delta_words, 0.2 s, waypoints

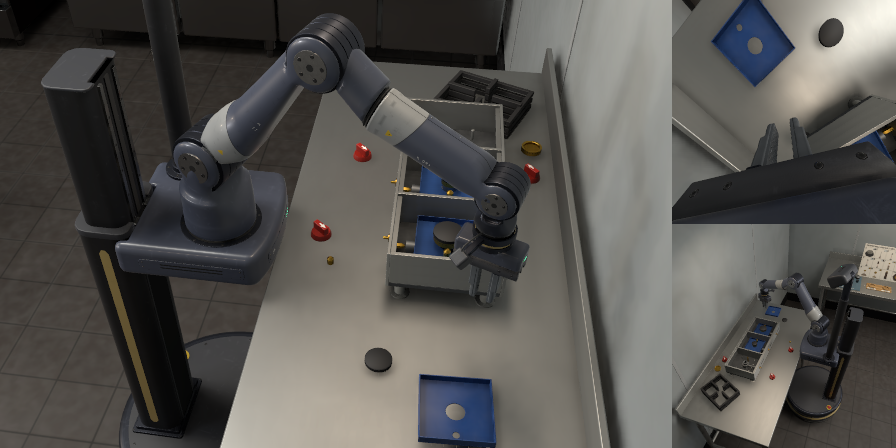R 247 928 848, 0 100 1, -87 0 50, 20. Base. Camera 1095, 0 67 74, 100 0 0

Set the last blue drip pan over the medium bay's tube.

R right 11 down 44 near 86 tipnear 1 ccw 16 B500500500
